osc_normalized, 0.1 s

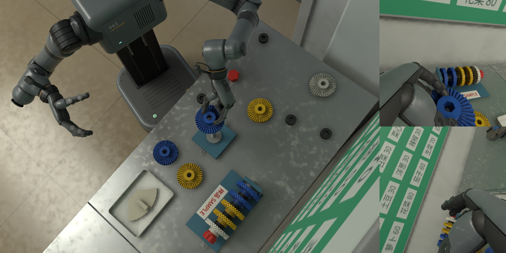R 380 -306 390, 64 77 6, 74 -59 -34, 96, tips 17 -13 122, 29 106 124, 6 107 125, -18 107 121. L 579 33 257, 13 -67 -73, -96 -28 9, 23, tips 18 -18 124, 26 -71 125, 6 -45 63, -14 -43 57. Base. Camera 978 -137 1534, -31 7 -95, 55 82 -12

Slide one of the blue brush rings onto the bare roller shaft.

[0.000, 0.000, 0.000, 0.000, 0.000, 0.000, -1.00, 0.000, 0.000, 0.000, 0.000, 0.000, 0.000, 0.000, 0.000, 0.000, 0.000, 0.000, 0.000, -0.005, -0.001, -0.020, 0.000, 0.000, 0.000, 0.83, 0.000, 0.000, 0.000, 0.000, 0.000, 0.000, 0.000, 0.000, 0.000, 0.000, 0.000, 0.000, 0.000, 0.000, 0.000]
